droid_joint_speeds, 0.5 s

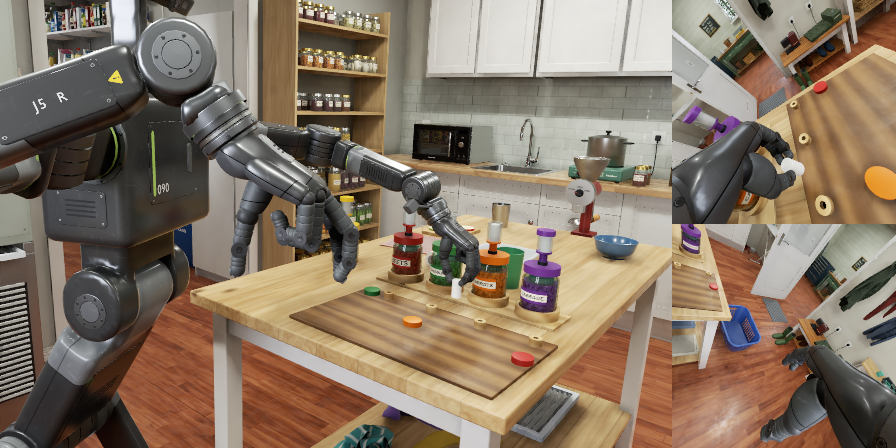R joints 69 81 -46 115 85 -77 18, 417 -364 315, 0 0 -100, 97 26 0, 91, tips 15 -6 124, 24 100 125, 6 100 125, -10 41 66, -21 39 60. L joints 80 58 -96 81 79 -39 12, 570 347 99, 0 0 -100, -96 28 0, 14, tips 15 -33 124, 25 -62 125, 7 -62 125, -10 -40 58, -21 -39 53. Torso joints 385. Base. Camera 596 -880 480, -24 95 -21, 97 25 3

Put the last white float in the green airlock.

[0.00, 0.00, 0.00, 0.00, 0.00, 0.00, 0.00, 0.05, 0.000, 0.000, 0.000, 0.000, 0.000, 0.000, 0.000, 0.000, 0.000, 0.000, 0.000, 0.000, 0.000, 0.000, 0.000, 0.33, 0.30, 0.11, -0.03, 0.17, -0.42, -0.06, 1.00, 0.000, 0.000, 0.000, 0.000, 0.000, 0.000, 0.000, 0.000, 0.000, 0.000, 0.000, 0.000, -0.001, -0.002, -0.002, 0.001, 0.000, 0.000, 0.000]
